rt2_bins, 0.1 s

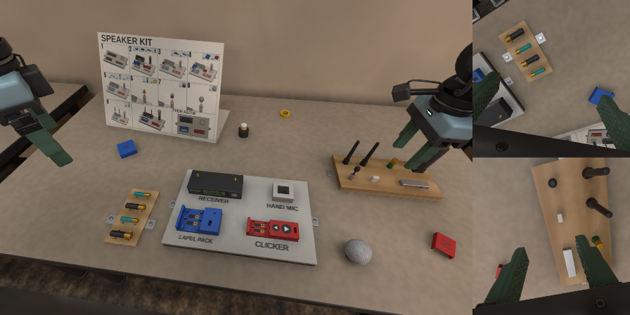R 558 -325 152, -1 1 -100, 100 0 -1, 54. L 420 360 240, -1 0 -100, 66 75 -1, 110. Base. Camera 207 10 483, 66 9 -75, 13 -99 0

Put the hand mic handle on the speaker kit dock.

0 140 107 132 128 128 128 129 128 128 128 128 128 128 0 128 128 128
